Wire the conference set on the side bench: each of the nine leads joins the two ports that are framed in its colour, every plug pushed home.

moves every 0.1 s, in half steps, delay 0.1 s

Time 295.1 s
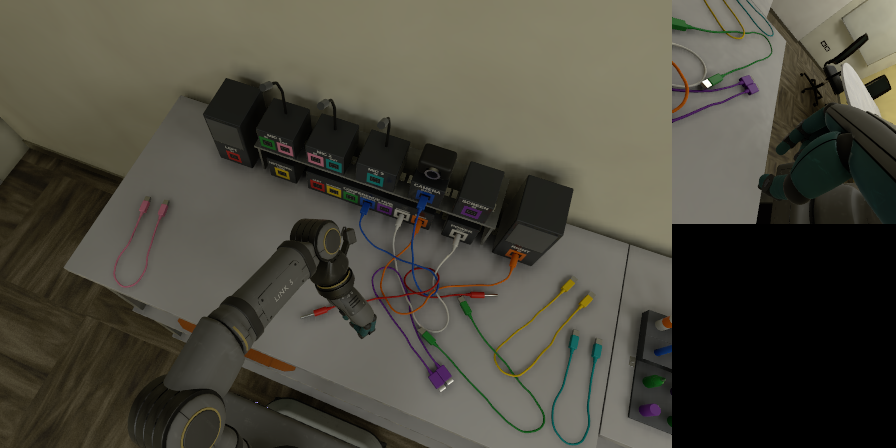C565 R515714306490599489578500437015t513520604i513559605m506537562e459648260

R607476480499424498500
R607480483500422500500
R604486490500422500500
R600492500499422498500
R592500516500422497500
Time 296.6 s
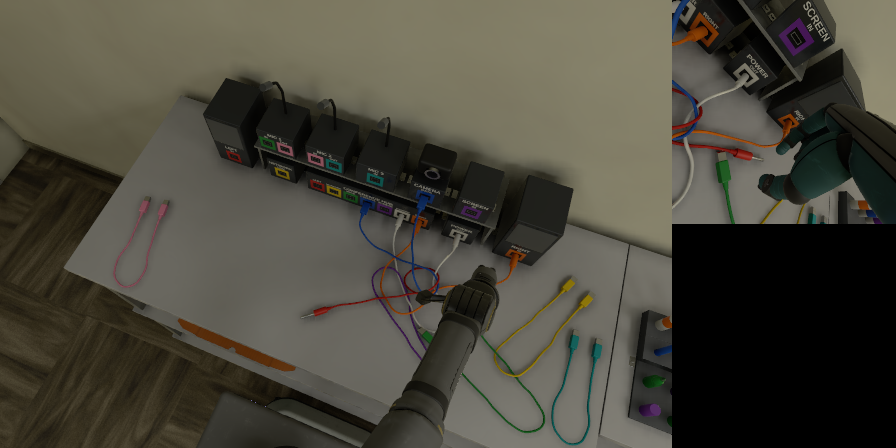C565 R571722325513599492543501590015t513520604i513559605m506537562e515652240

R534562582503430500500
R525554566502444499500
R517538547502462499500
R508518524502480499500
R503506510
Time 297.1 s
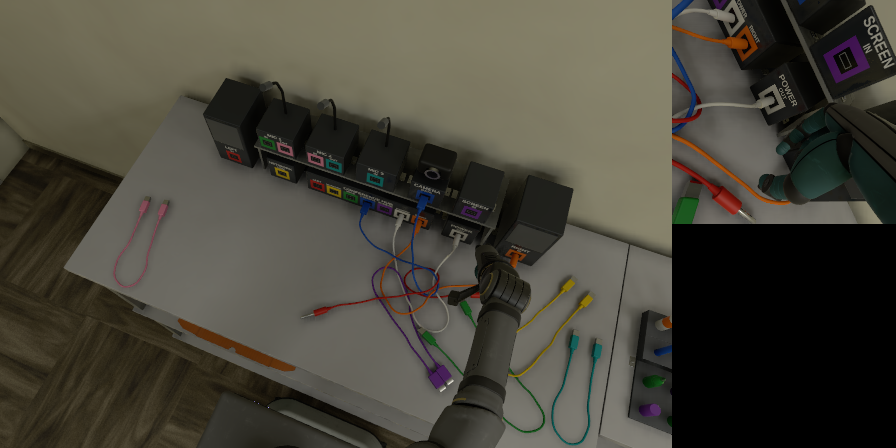C565 R576732338515599499505500600015t513520604i513559605m506537562e534671245

R501500502
hold
hold
R500500500
hold
R498500501
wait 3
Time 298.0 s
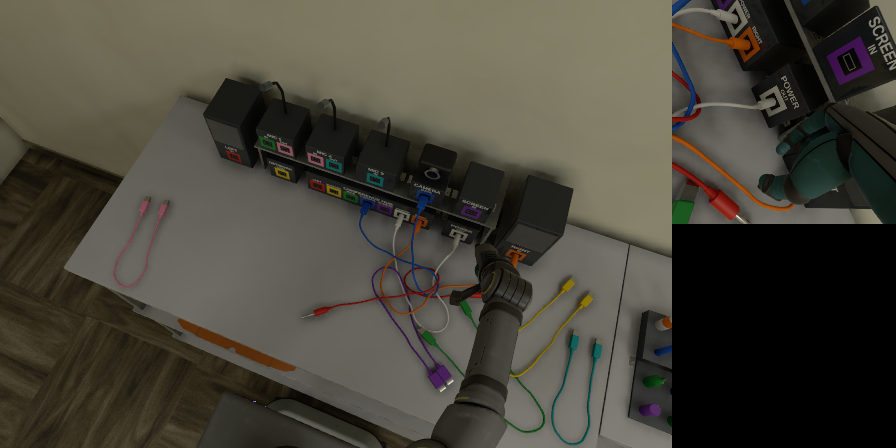C565 R576732339515599499504500600015t513520604i513559605m506537562e534671245

R498504491t500496500i499504500
R498508481t500492500i499508500e503502480
R497512472i500507500
R497516470500502500500
R498520474
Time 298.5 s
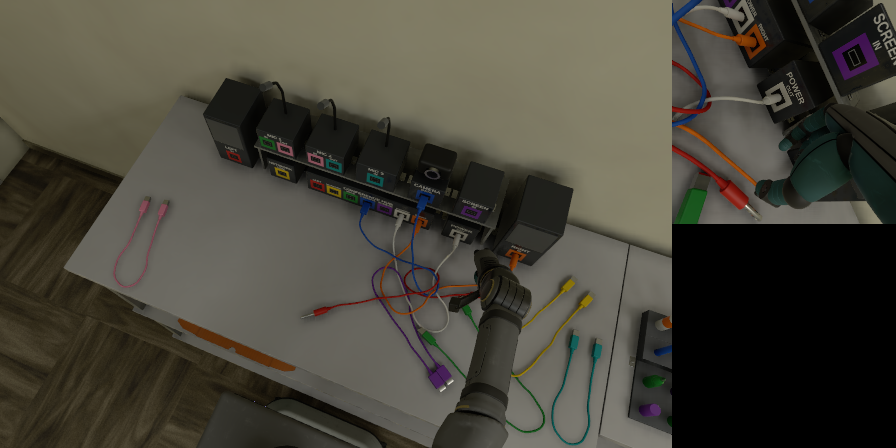C565 R575734334515599499505500600026t512513604i513566605m506537562e534671241

R498524481500502500500
R498530491
R500532497
R500532500
R500532500
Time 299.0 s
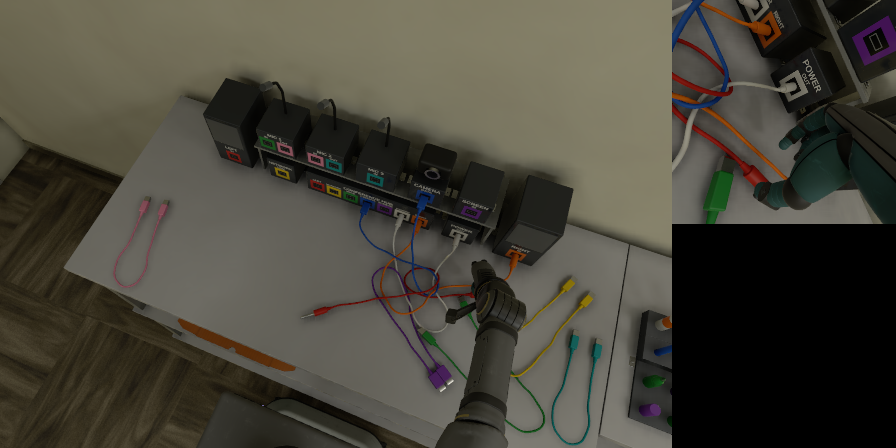C565 R575741332515599499505500600027t512512604i513567605m506537562e534672240

R500526500
R500516503t500503500i500498500
R502508506t500504500i500497500
R502502513t501510499i501491499m500499499
R503500518t500501500i500498500m500499500
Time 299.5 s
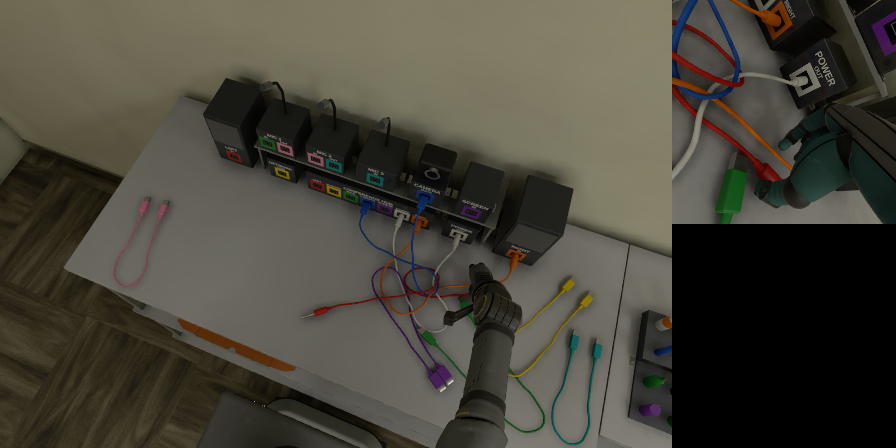C565 R576744333515599499505500600021t513516604i513563605m506537562e535674241

R504500522t500507499i500493499m500500499
R505500524t499499501i499500501m500500501
R506500525t500500501i500499500
R505498526t501507499i501493499m500500499
R505500526t502516496i502484496m500500497
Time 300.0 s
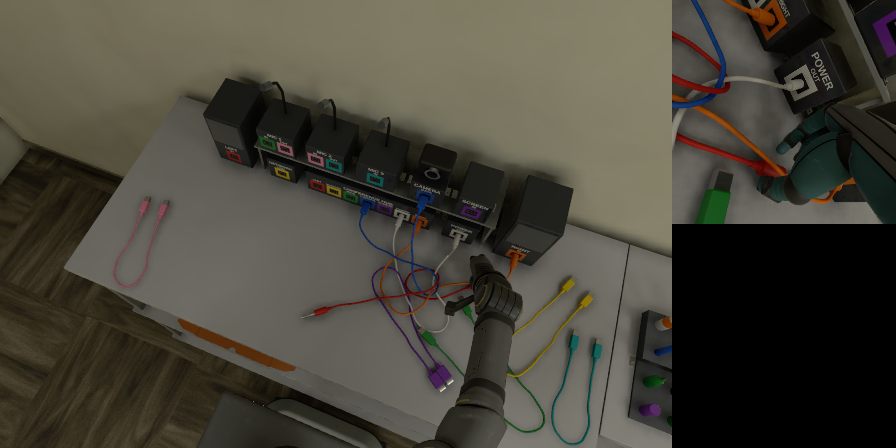C565 R577744338515599499505500600015t513519604i513558605m506536562e536676246

R506500528t502519495i502482495
R506500528t499495501i499506501m500500502
R506498525t498491502i498510502m500500502
R504498522t498490502i498511502
R502494513t499493501i499505501m500500501
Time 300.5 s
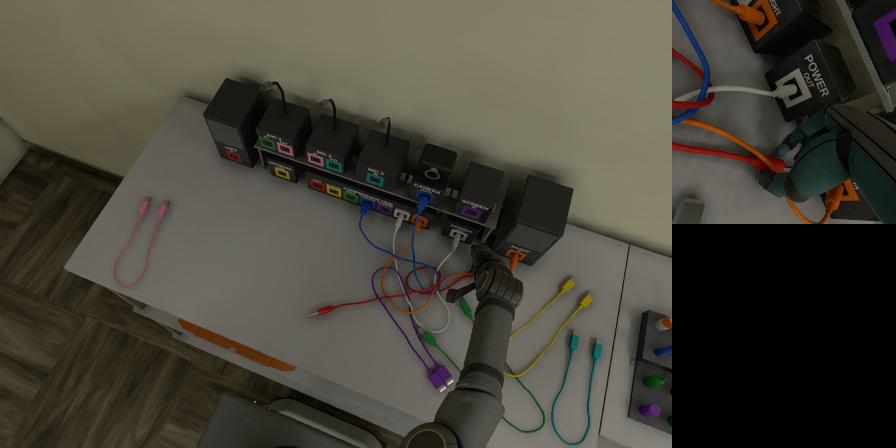C565 R578744344515599499505500600015t513520604i513559605m506536561e537678251

R501488504t499494500i500502500
R500480497500498500500t500495500
R500474493500494500500t500497500
R497464490500486500500
R496458488500476500500t500501500
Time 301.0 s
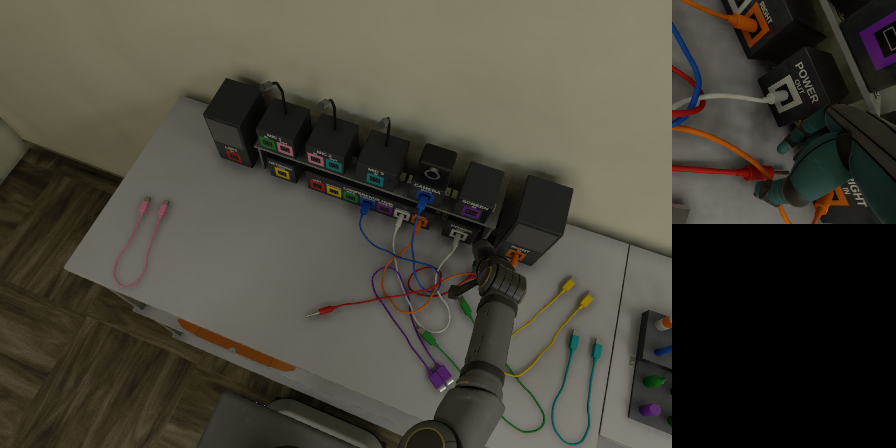C565 R578740344515599500502500600022t512514605i513561605m506536562e536678250

R493458488500472500500t500502500
R494466489500476500500t500503500
R495478494500484500500t500503500
Rt500503500
R500498500
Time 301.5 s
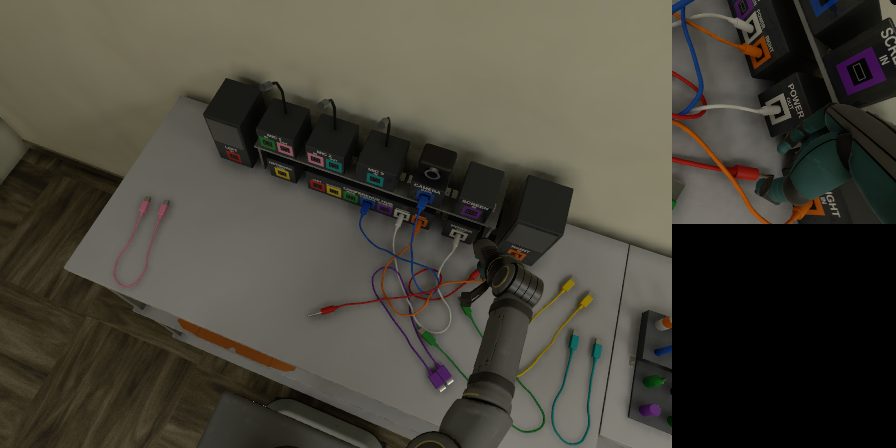C565 R577733341515599502486500599019t513517605i513561605m506536562e537678248

hold
hold
R500506500500490500500t500503500i500498500
R502512499500478500500
R502516499500468500500t501507498i501494499m500500499
R502516499500464500500t500503500i500497500m499500500
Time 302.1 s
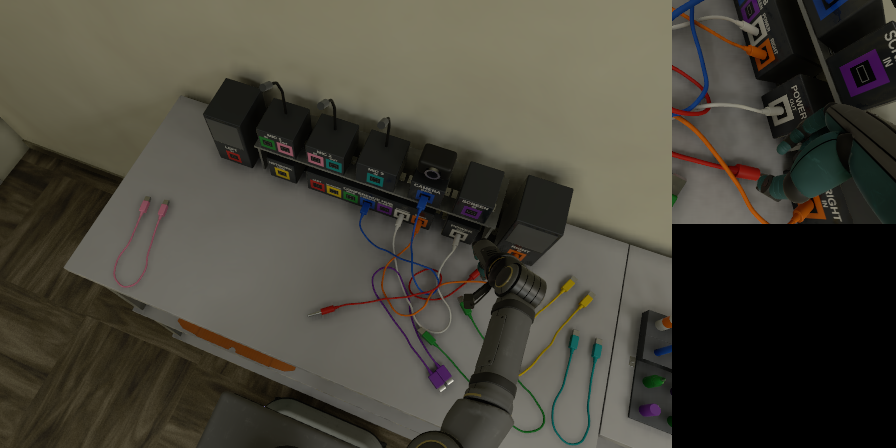C565 R577735341515599503478500598015t513520605i513559605m506536562e539682248

R500516497500464500500t500505499i500496499
R502514499500464500500t499499501i499501501m500500501
R502516499500466500500t500502500i500498500
R502516499500470500500t500507498i501493498m500500498
R502516499500472500500t500499500i500499500m500501500
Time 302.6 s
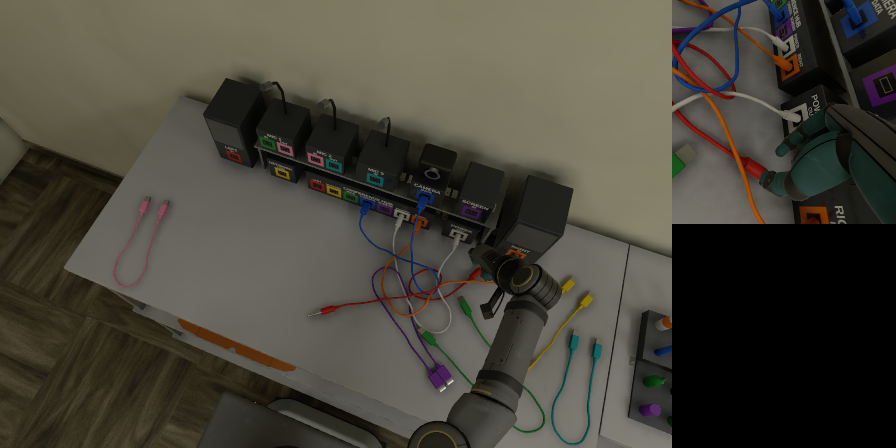C565 R577738341513599507452500588010t513524604i513556605m505536562e540690253

R500516497500474500500i500502501
R500522500500480500500m500500501
R500528500500486500500
R500526500
R500518500
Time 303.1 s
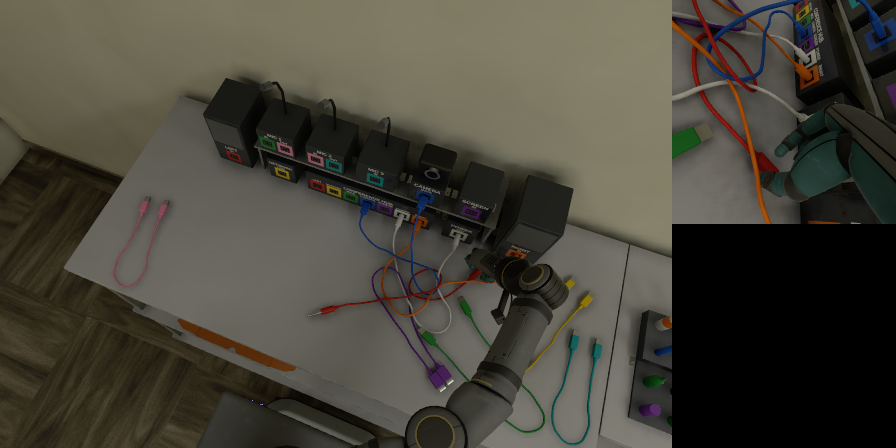C565 R577743341512599510438500579011t513523604i513556606m505537562e540695258

hold
hold
Rt500503500i500496500
Rt500505500i500494500
Rt500505500i500494500
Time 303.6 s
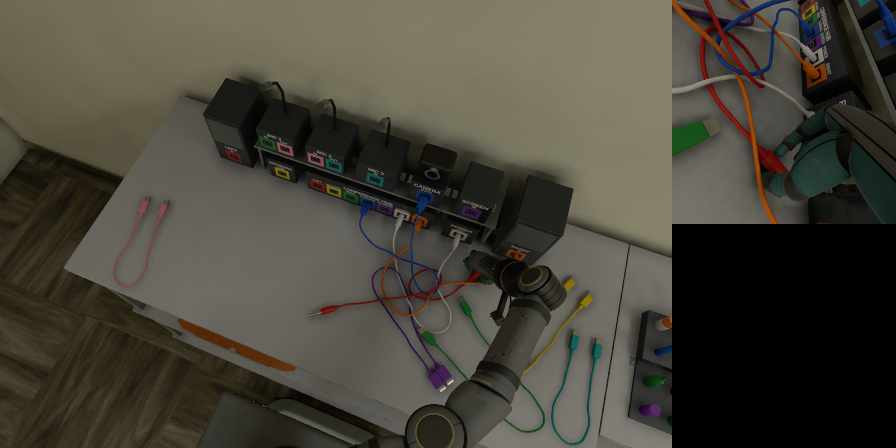C565 R577745341512599510438500578010t513524604i513555606m505536562e540695258

Rt500505500i501493500
Rt500504500i501493500
Rt500501500i501495499
Rt501507498i502490497
Rt501513496i502484494m500500497
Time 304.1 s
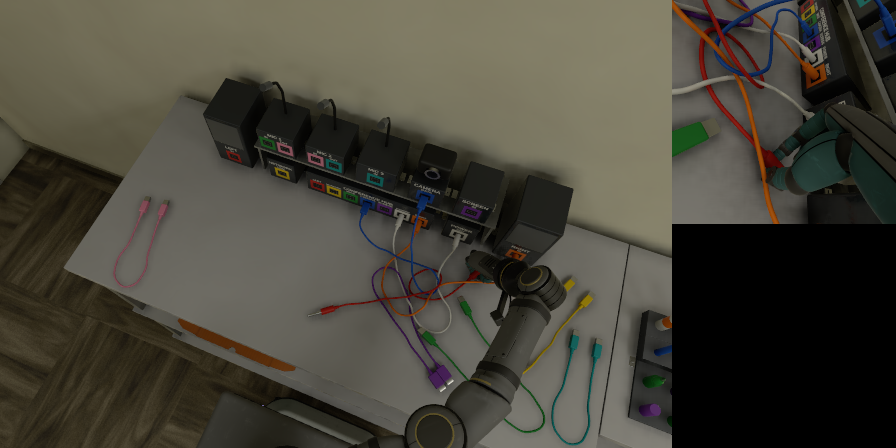C565 R577745341512599510438499578004t513527605i513550607m505536562e540695258

Rt502517494i503482493
hold
Rm500500497
Rt501516495
Rm500500497
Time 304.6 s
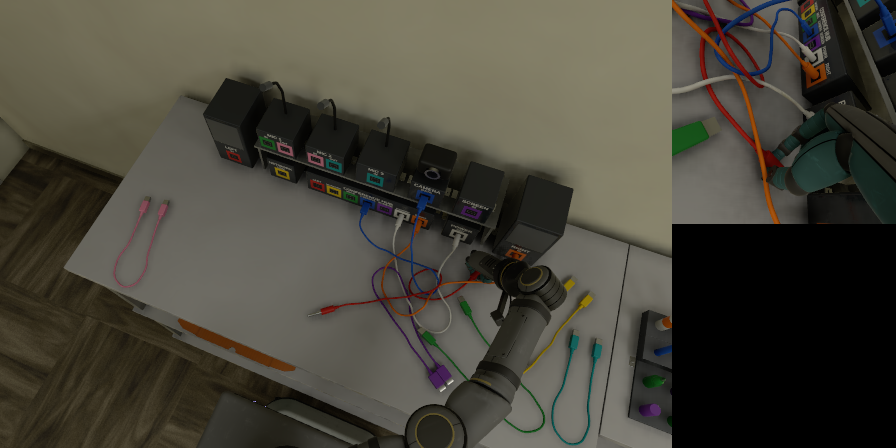C565 R577745341512599510438500579002t513528605i515549606m505537558e540695258

hold
Rt502517494i502482493m500500497
R500496500t502518494i502481492
R500488500498502501500m500500498
R500476500498504501500m500501498
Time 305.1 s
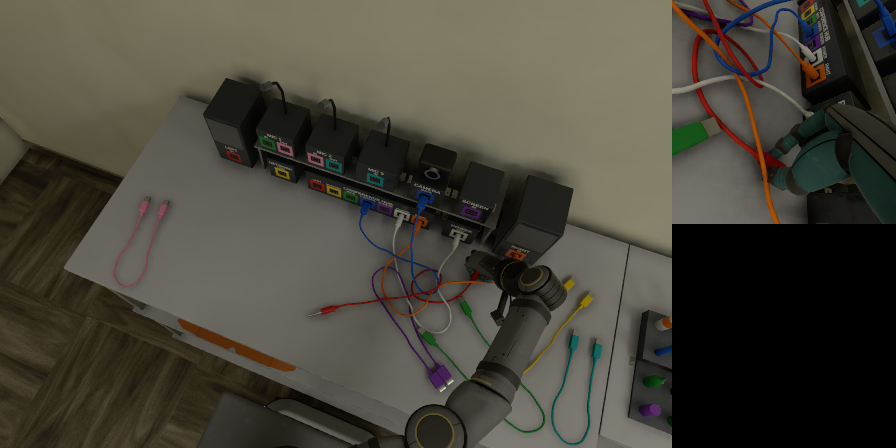C565 R577744341512599510438500579002t511528605i516548606m505537554e540695258

R500464500500506500500t503514496i501486495e500488493
R499458498499506498500t503510498i501490497
R499454498500508500500
R496450495500512500500
R494444492500518500500t502510497
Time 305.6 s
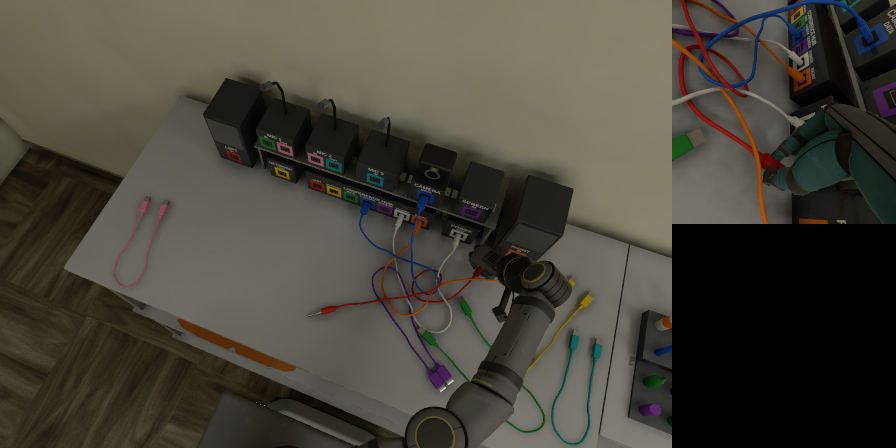C565 R577736341512599508442500582003t511527605i513549606m505538553e540691256

R493440488500522500500
R492440486500524500500
R492440486500524500500t501511497i502489496
R494440485500526500500t501513496i502487495
R494438485500528500500t502515495i503485494
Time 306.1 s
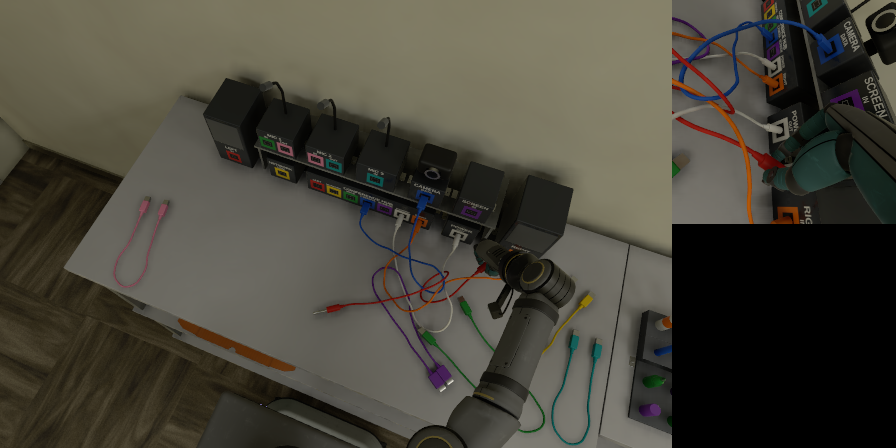C565 R576723338514599506457500590003t511527605i513548606m505538553e538680248

R492438483501530502500t502516495i502484494
R490436480501534502500t503518494i503483493e477450462
R488440477500538500500t503519493i503481492e471446461
R486448478500536500500e469450465
R488458481500532500500
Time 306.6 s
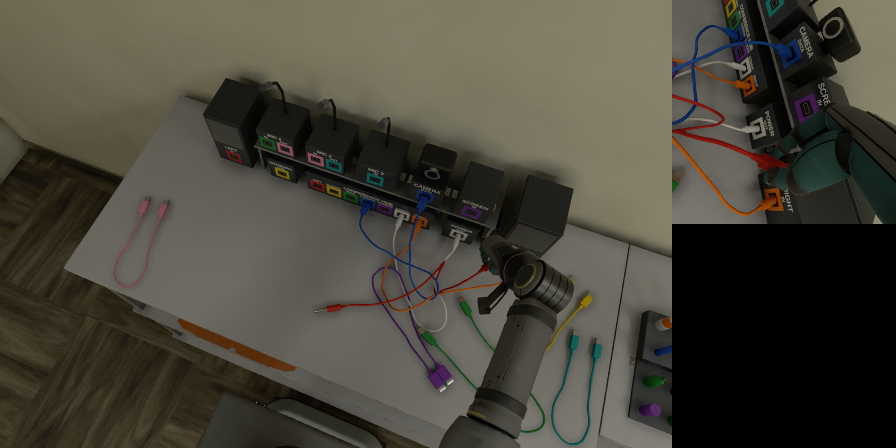C565 R574709333515599503482500598001t509529604i517548606m505538553e532669240

R491466484500526500500
R493468488500524500500t505516495i502484493
R492468486498524501500t505511497i501489496
R493468488498524501500t505509498i501490497
R492468486500524500500
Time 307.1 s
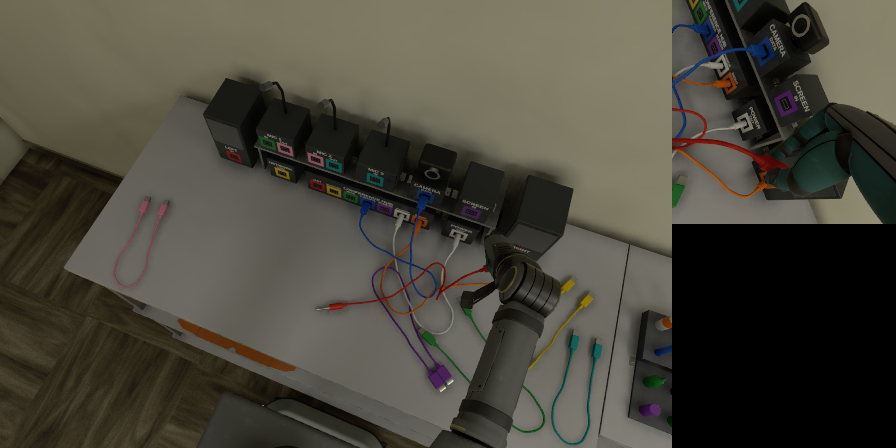C565 R572701330515599499503500600003t510528605i513548606m505538553e526661237

R492468486500524500500
R492468486500524500500t502510497
R493468488500524500500
R493468488500526500500
R492468486500526500500t500510497m500500501
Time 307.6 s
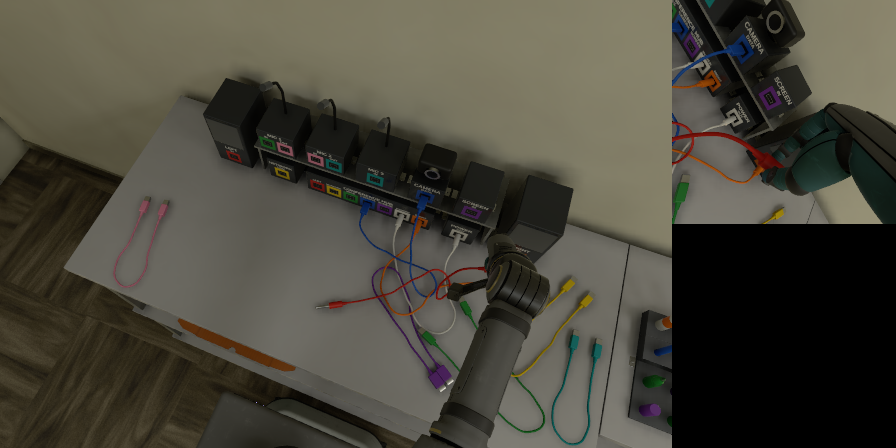C565 R570694326515599497522500598003t512527605i513548606m505538553e518654236

R492468486500524500500
R493470488500522500500
R496480491
R499490496500508500500
hold
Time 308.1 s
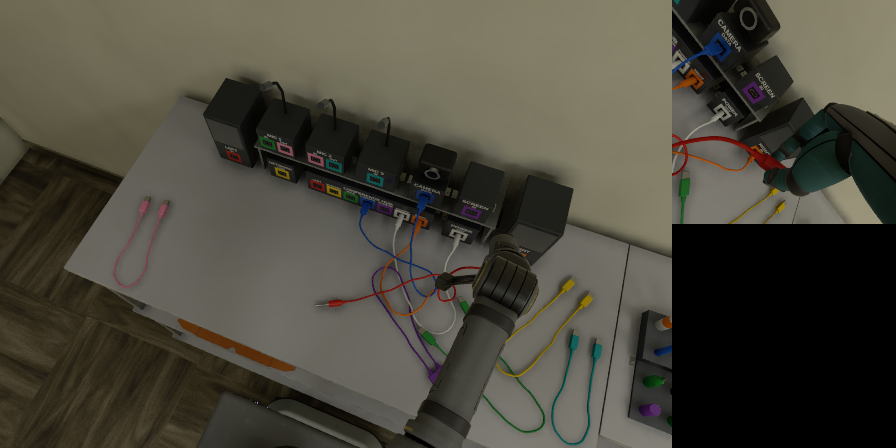C565 R568688323514599494537500593003t510527605i513548606m505538554e511649236

hold
hold
R488494494500512500500
R475490486500526500500
R464486479500536500500e433468500
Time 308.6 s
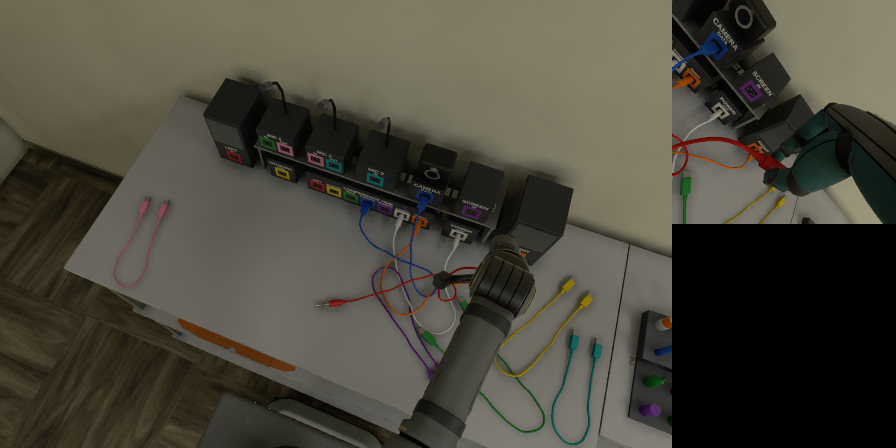C565 R567687322514599494544500590003t510527605i513548606m505538554e507647236

R464486479500538500500e426470505
R466486478500538500500
R464488479498538501500
R464492479498538501500
R464494479498538501500
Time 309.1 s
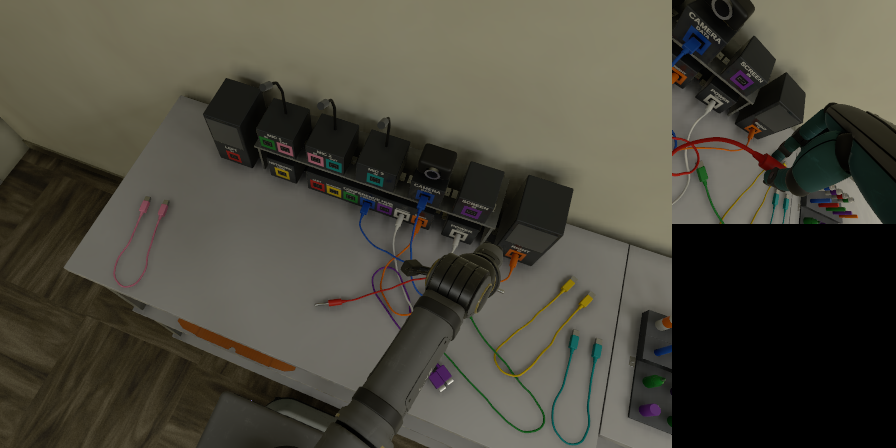C565 R558684317511599490569500573003t510527605i513548606m505538554e490642239

R466492478498538501500
R466486478500538500500t500512496i502487495
R466486481500538500500t500510497i502489496
R465488483500538500500
R465492483500538500500t502510497
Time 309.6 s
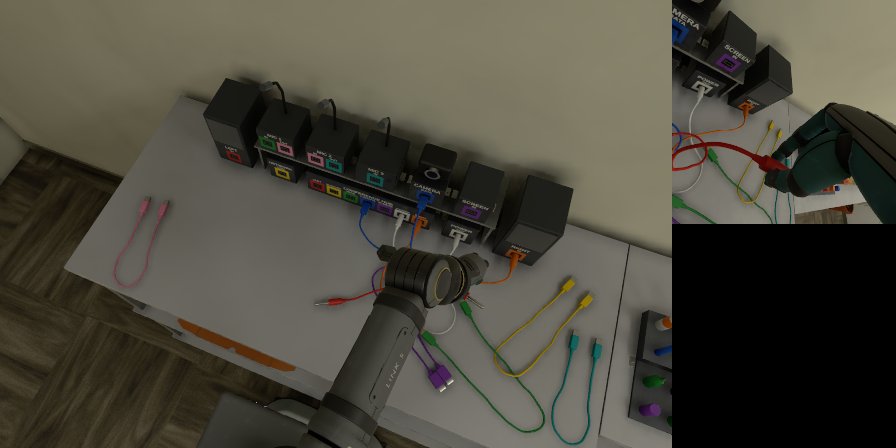C565 R550682312508599487587500550003t508527605i513548606m505538554e489641234

R464494485500538500500
R458500491500538500500e501500502
R456506501500538500500e501500512
R454510505500538500500e498498521
R455512506498538501500e490498527
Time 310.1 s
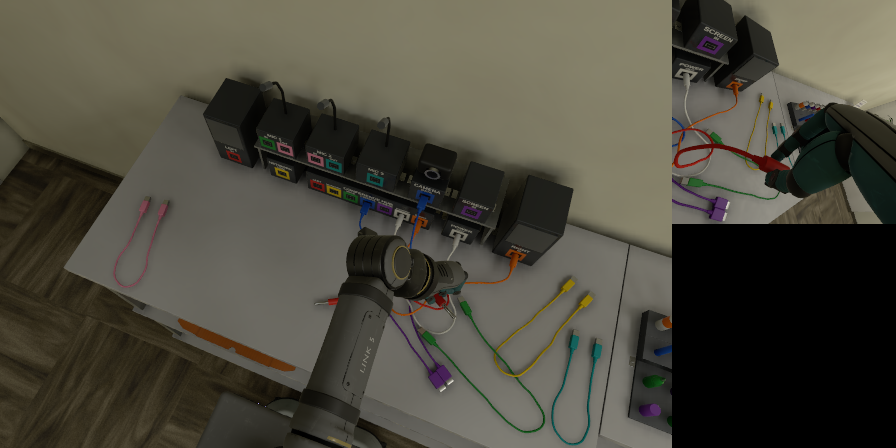C565 R541682311504599486598499522003t508527604i514548606m505538554e489641235

R453514507498538501500t503511498
R452516509498538501500
R452514509500538500500
R452514509500536500500
R452514509501536502500
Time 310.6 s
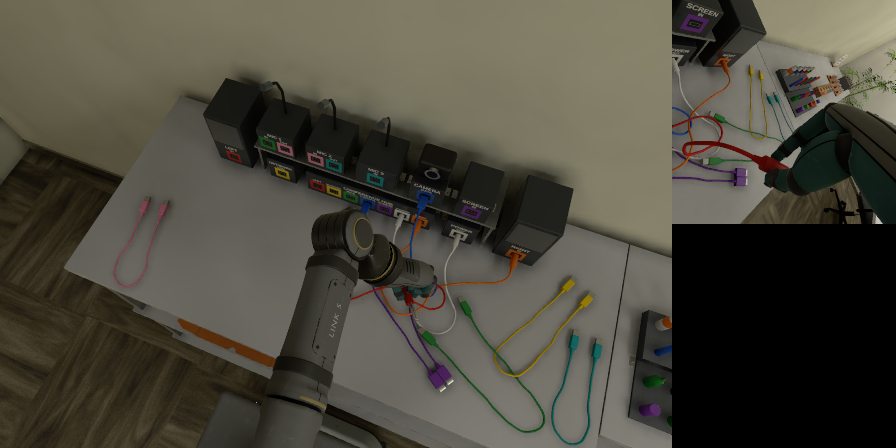C565 R529686312500599485600499492003t509527605i514548606m505538554e484641243

R452516509501538502500
R453514510500538500500
R453516510500538500500
R454518512500536500500
R457522512500536500500
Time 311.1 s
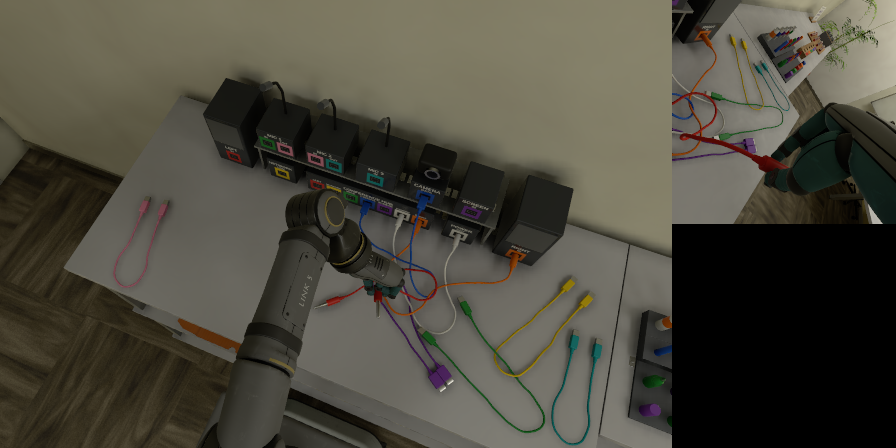C565 R518689315495599486593499464003t509527605i514548606m505538554e476642252

R459524515498534501500t504511497i501491497
R460524517500534503500e454520549
R461526521501532502500
R464530525500530500500
R465534526500528500500
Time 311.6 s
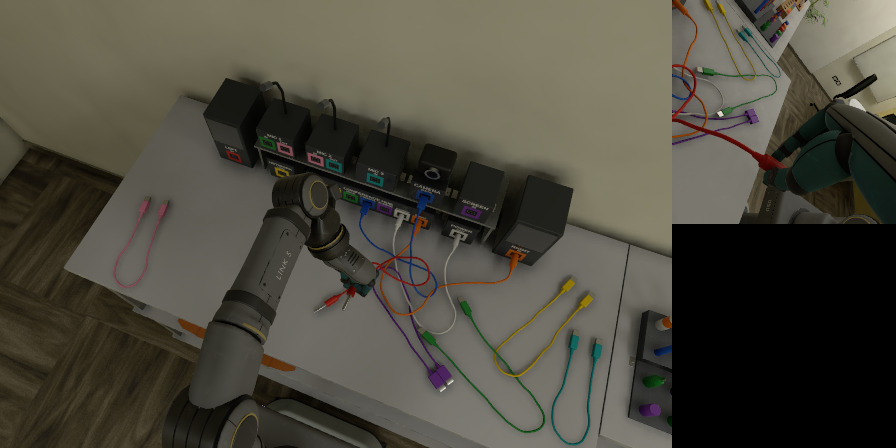C565 R509695319492599488581500441003t510527605i513548606m505538554e466647263

R466534528500528500500
R466534528501528502500
R466534525501528502500
R465534526501528502500
R465534526500528500500
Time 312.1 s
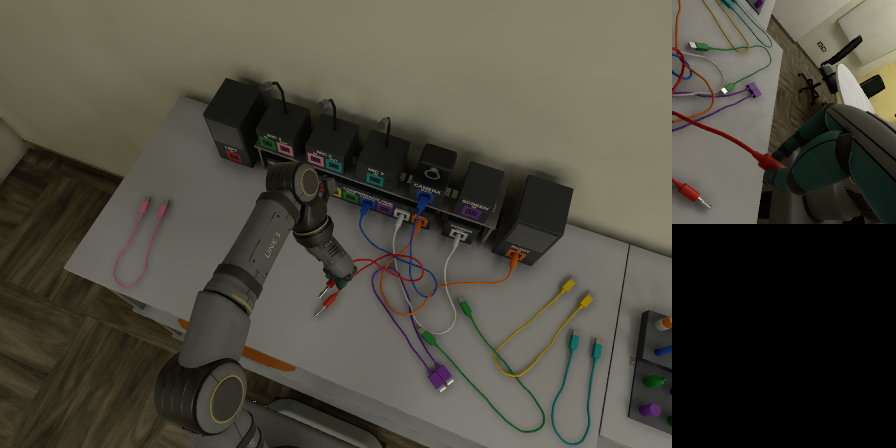C565 R500703325489599490566500425003t511527605i513548606m505538554e461654273

R466534528500528500500
R467534527500530500500t501511497e499532538
R467534527500530500500e501530534
R466534525501528502500e502530533
R467534527501528502500e501532532
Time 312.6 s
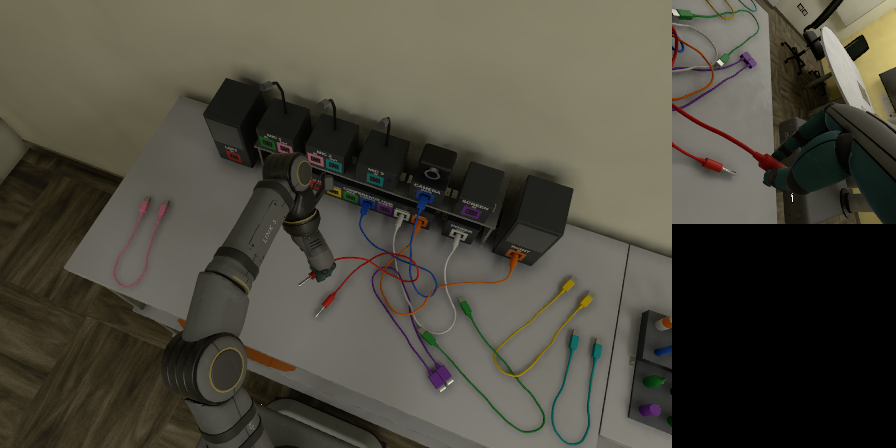C565 R492711331487599493547500412003t510527605i513548606m505538554e460661282

R469536525501526502500e503530530
R472536523500526500500e512524526
R474540525500526500500e522518523
R474552529500532500500e523528530
R475564531501534502500e516538535
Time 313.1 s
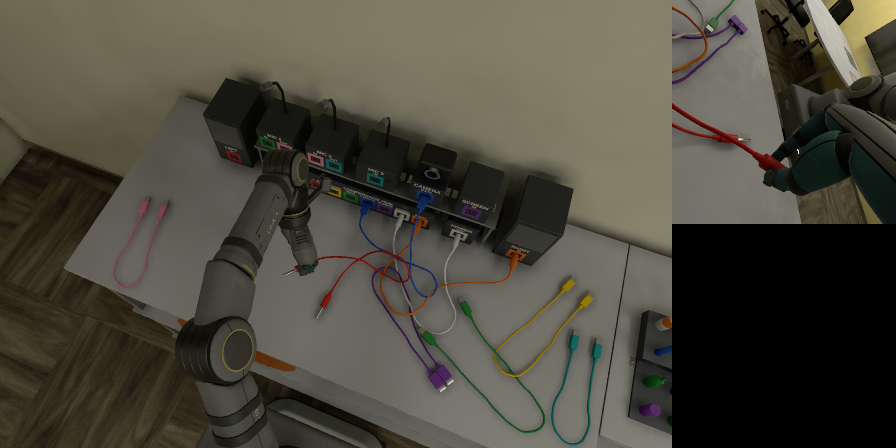C565 R485720337486599496527500404003t510527605i513548606m505538554e463667288

R484550522501526502500e505534526
R493526510i502489496e502518513
Ri502490497
hold
hold
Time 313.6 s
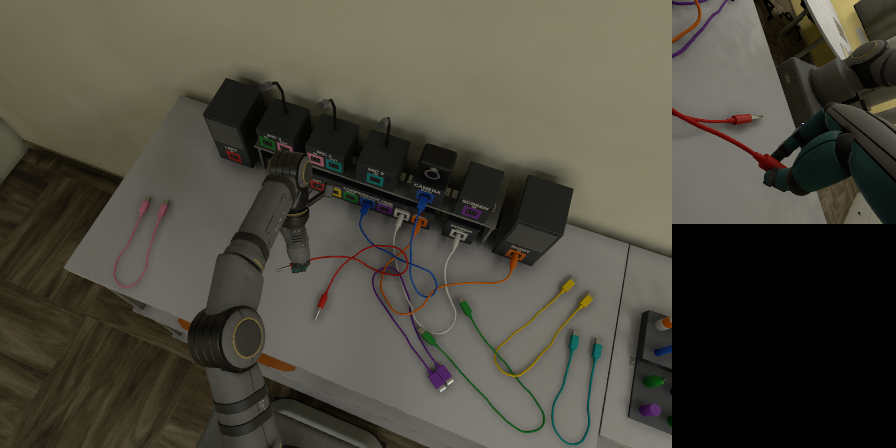C565 R483727340485599498516500401003t510527605i514548606m505538554e464671292

hold
hold
R504498499
hold
hold
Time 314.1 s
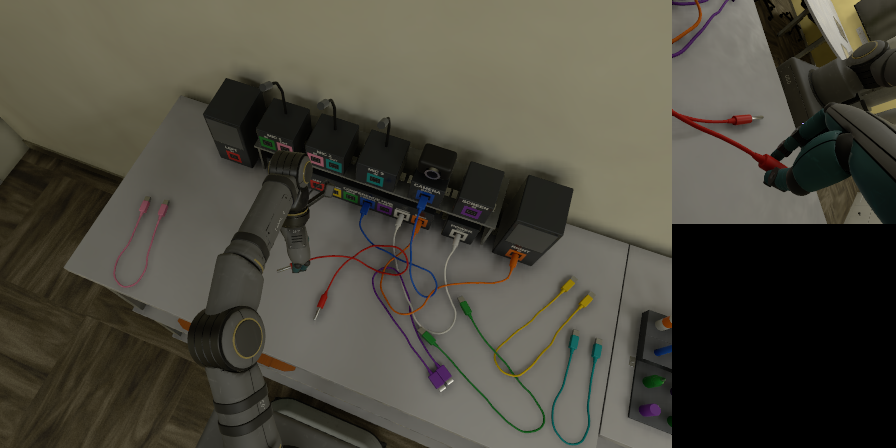C565 R483727340485599498516500401003t510527605i514548606m505538554e464671292

hold
R494524509500512500500
R489550518500520500500e497540522
R489558518500520500500e491546524
R494548512500512500500e486540518
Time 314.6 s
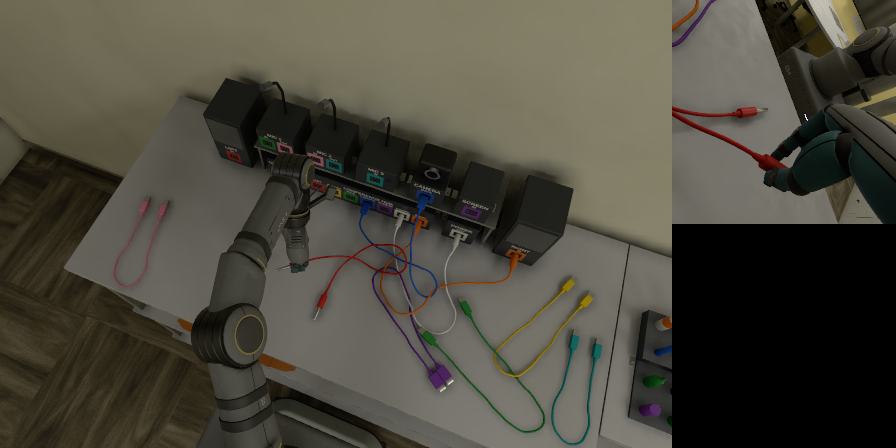C565 R481734343486599499507500400003t509527605i514548606m505538554e463677294

R498538504e486528511
R500534500e488522507
R502532499
R502530499
R502526499
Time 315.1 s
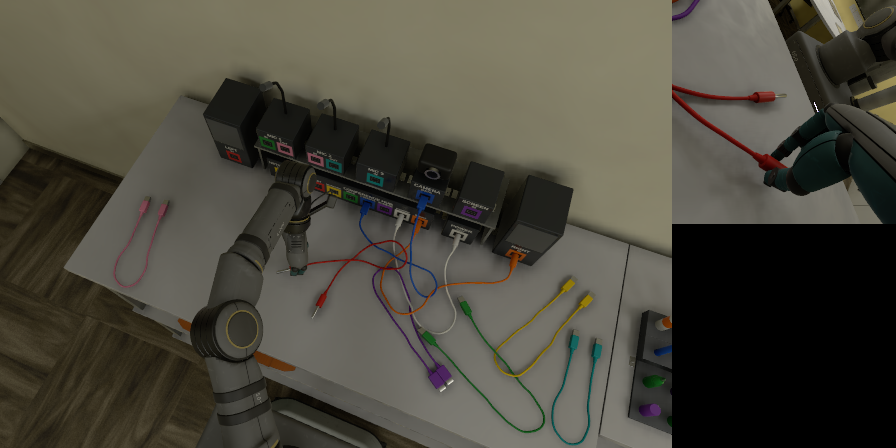C565 R481742343486599499505500400003t509527605i514548606m505538554e461682296

R502520499t502508498i501492498
Rt500503499i500497499
R503504500t500499500i500501500
Rt500499500
Rt500498500i500502500
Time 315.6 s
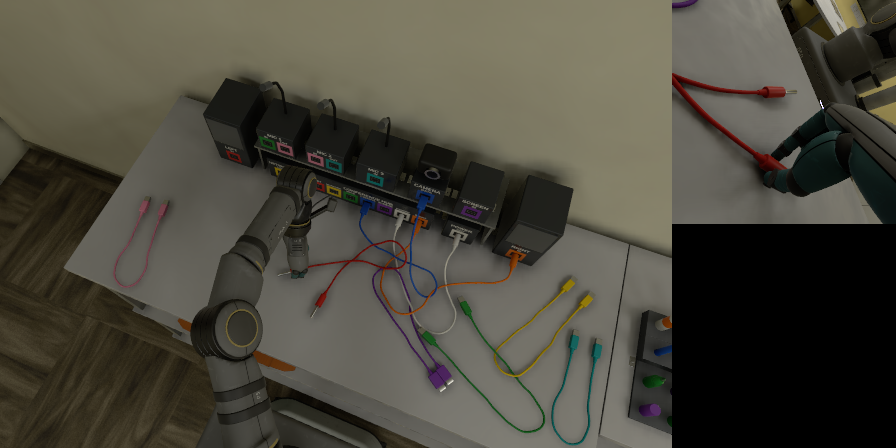C565 R481744343485599499505500400005t509525605i514550607m505538554e461683297

Rt500498500i500502500
Rt501495499i499507499m500500501
Rt502494499i499511498m500498503
Rt503496500m500499503
Rt502499500i499504500m500498504
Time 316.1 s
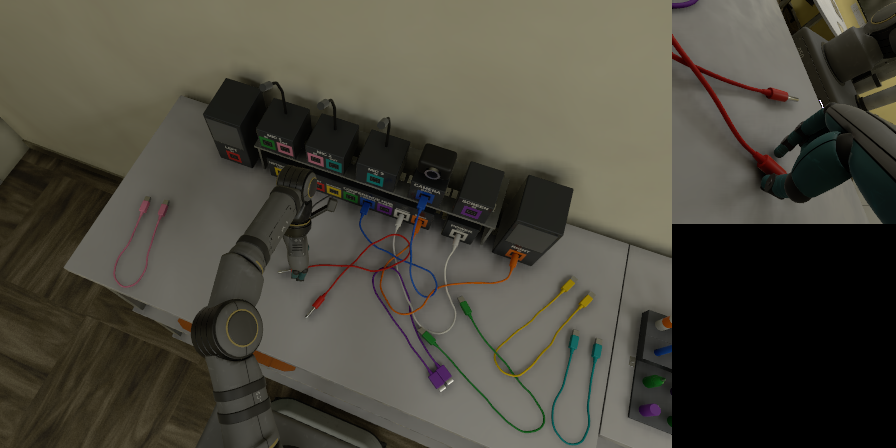C565 R481744343486599499505500400015t511520604i513559605m505536556e461683297

Rt502501500i500499500m500500505
Rm500500505
Ri500498500m500501504
Rm500500502
R502496499t500496500i500504500m500501501
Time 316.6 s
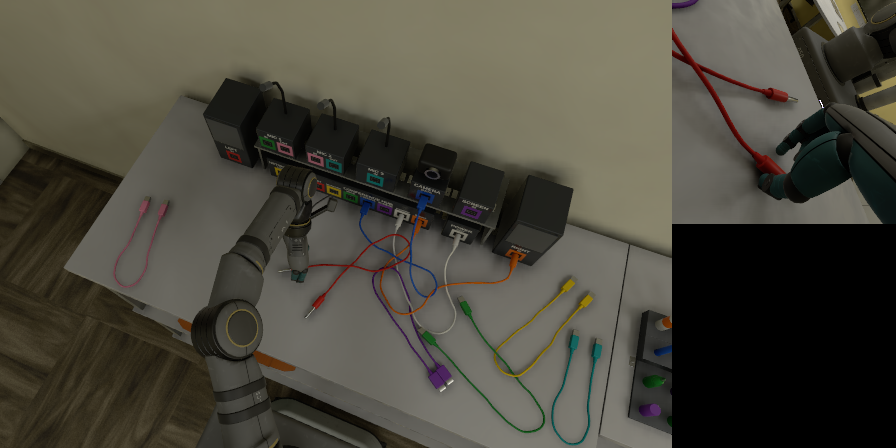C565 R481744343486599499505500400014t513521604i513558605m505536562e461683297

R502486499i500504500
R502472499t500497500
R502456499
R502444499e514472492
R502444499e527464493
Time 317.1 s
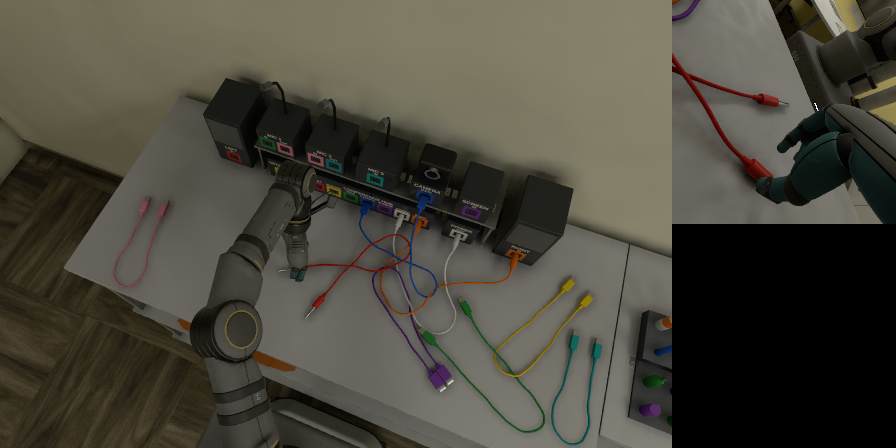C565 R481738343486599499505500400019t512517604i513562605m505537562e461680296

R500450500e538460491
R500468500e530472493
R502484499
hold
hold
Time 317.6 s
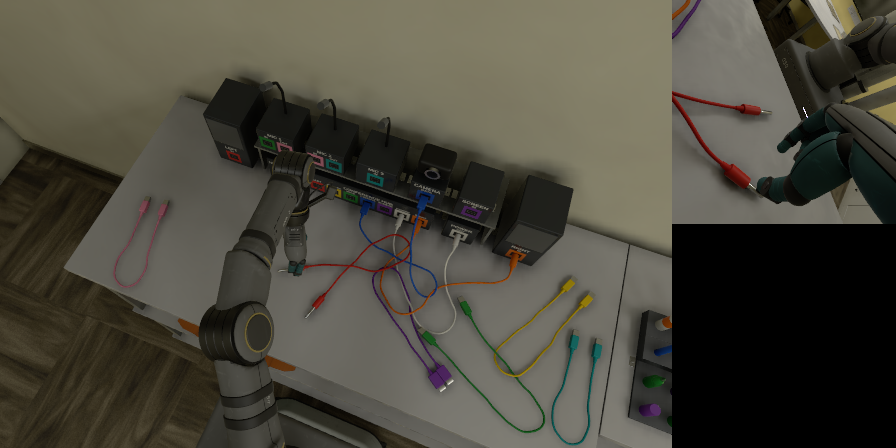C565 R481731343486599499505500400019t512517604i513562605m505537562e466674294

hold
R499500496
R497500490
R497498490
hold
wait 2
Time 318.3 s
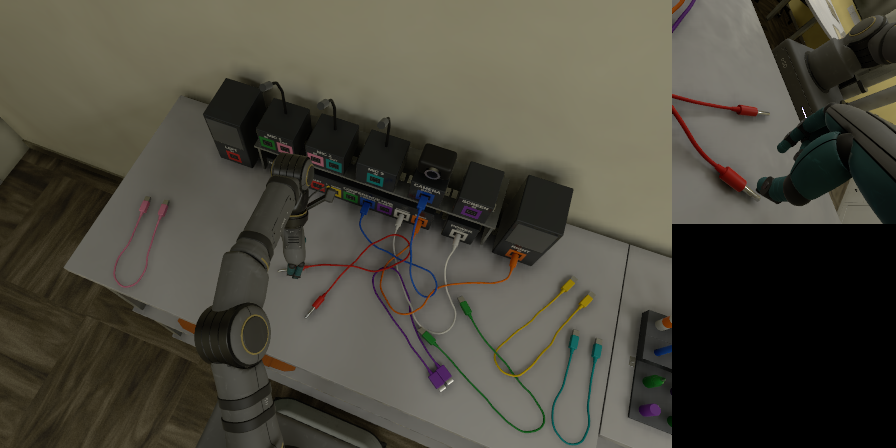C565 R480731342486599499505500400019t512517604i513562605m505537562e465673293

B500501500
B500507500
B500518500
B500532500
B500544500
B501554500
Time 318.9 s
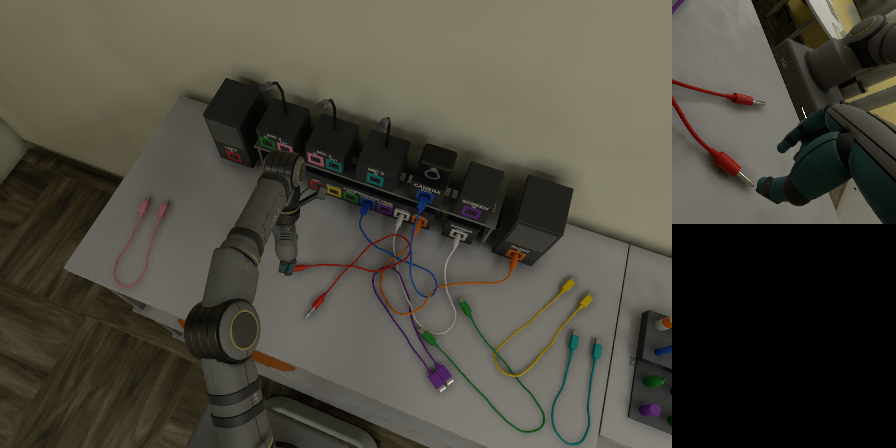C565 R472731345485599499505500400019t512517604i513562605m505537562e454673298

B501560501
B501563501
B500563500
B500560500
B500555500
